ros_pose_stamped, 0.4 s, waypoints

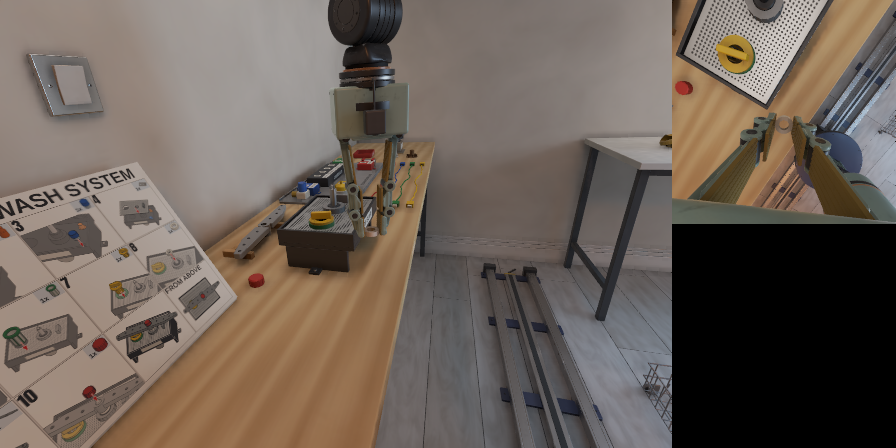R 554 -256 921, 0 0 -100, -91 -41 0, 28. Base. Camera 426 307 1162, 31 -87 -39, -95 -30 -7
pose: {position: {x: 0.5541, y: -0.2562, z: 0.9211}, orientation: {x: -0.839, y: 0.543, z: -0.001, w: 0.002}}
gripper: {position: 0.0284}
base: {forward: 0.0000, left: 0.0000, turn_left: 0.000}

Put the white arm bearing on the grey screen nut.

pose: {position: {x: 0.5949, y: -0.3049, z: 0.9559}, orientation: {x: -0.953, y: 0.302, z: 0.000, w: -0.002}}
gripper: {position: 0.0236}
base: {forward: -0.0001, left: -0.0001, turn_left: 0.000}
